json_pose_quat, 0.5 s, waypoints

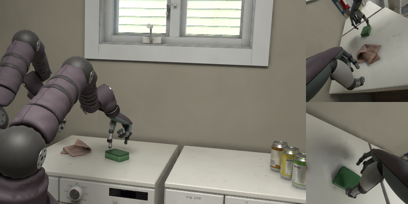R 606 349 68, 0 0 -100, 96 29 0, 53, tips 15 -6 140, 15 90 141, 6 35 80, -9 32 70, -22 32 63. L 409 620 94, 0 0 -100, -87 50 0, 15, tips 15 -20 139, 15 -64 140, 7 -35 80, -9 -32 70, -22 -32 63. Camera -119 -981 467, 56 82 -14, 83 -56 4
{"right": {"position": [0.606, 0.349, 0.068], "rotation": [0.001, -0.596, -0.803, 0.000], "gripper": 0.053, "thumb": [0.015, -0.006, 0.140], "index": [0.015, 0.090, 0.141], "middle": [0.006, 0.035, 0.080], "ring": [-0.009, 0.032, 0.070], "little": [-0.022, 0.032, 0.063]}, "left": {"position": [0.409, 0.620, 0.094], "rotation": [0.000, 0.501, -0.866, -0.001], "gripper": 0.015, "thumb": [0.015, -0.020, 0.139], "index": [0.015, -0.064, 0.140], "middle": [0.007, -0.035, 0.080], "ring": [-0.009, -0.032, 0.070], "little": [-0.022, -0.032, 0.063]}}

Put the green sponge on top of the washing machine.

{"right": {"position": [0.601, 0.348, 0.030], "index": [0.015, 0.090, 0.140]}, "left": {"middle": [0.007, -0.035, 0.079]}}
